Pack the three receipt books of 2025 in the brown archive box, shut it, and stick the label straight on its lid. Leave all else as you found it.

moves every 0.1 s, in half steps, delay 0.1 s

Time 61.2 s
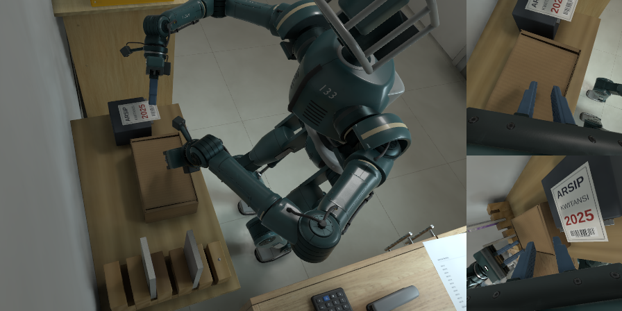C556 R477722436499562422494578562030e522703537 L494729391463583542585512551016e571676320

R523510543473524482500 L476480450521474503500
R513516536474522480500 L478480451521472503500
R505522533475522478500 L477480453523472503500
R505522533474522480500 L480482456520476504500
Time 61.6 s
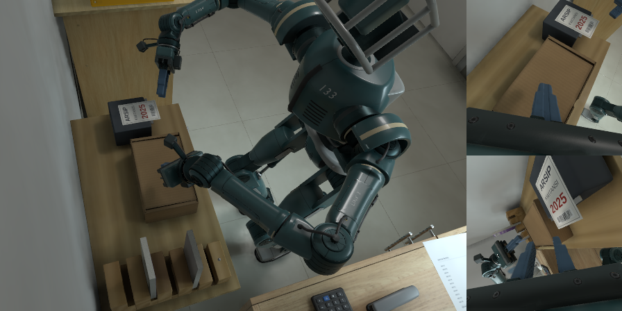C556 R480725444493547412515588546030e534702549 L489725381453575546574505568000e578678315

R505522533476524481500 L483484464516482503500
R505522533476524481500 L489490475510486502500
R505522533476524481500 L494496489
R502522531478522481500
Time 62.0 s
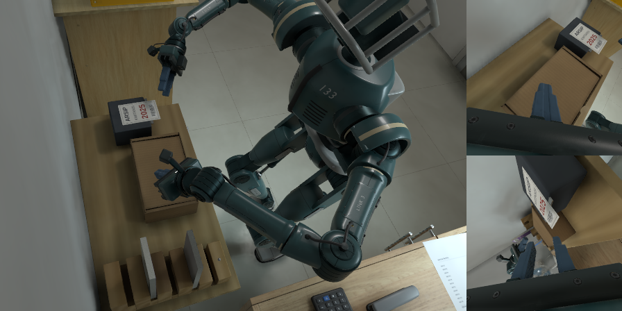C556 R481729451482532407534591525030e543700555 L486723375447571547566500575000e581679313

R496526520482516486500 L500498500500500500500
R488528508489508491500 L500500500
R491520500
R496508498
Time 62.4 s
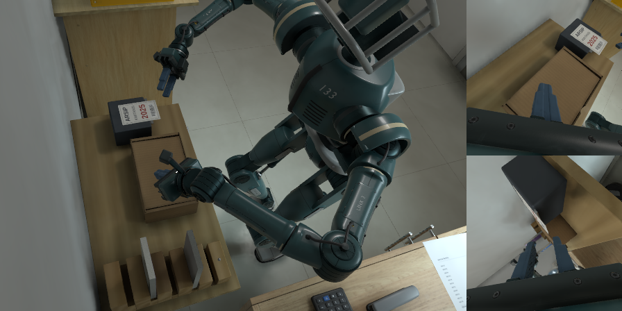C556 R480734454477526406542590514030e545703556 L486723375447571547566500575000e581679313

hold
hold
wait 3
L499500502
hold
